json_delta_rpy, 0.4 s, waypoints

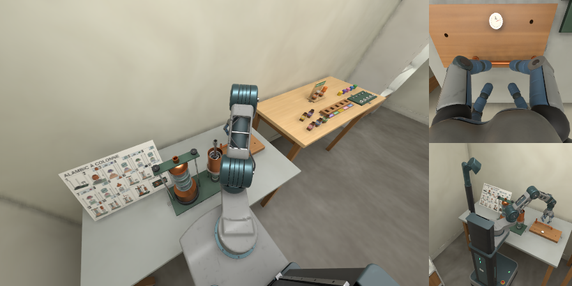R 545 -355 133, 0 0 -100, 72 70 0, 56, tips 0 -38 157, 38 0 157, 0 38 157, -38 0 157. Base. Camera 7 123 837, 57 -34 -75, -51 -86 0

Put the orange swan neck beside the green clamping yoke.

{"arm": {"position": {"x": -0.5, "y": 7.4, "z": -51.0}, "grip": 0.25, "thumb": {"thumb_x": 0.0, "thumb_y": 9.1, "thumb_z": -2.0}, "index": {"index_x": -12.6, "index_y": 0.0, "index_z": -3.0}, "middle": {"middle_x": 0.0, "middle_y": -12.5, "middle_z": -3.0}, "ring": {"ring_x": 11.9, "ring_y": 0.0, "ring_z": -3.0}}}
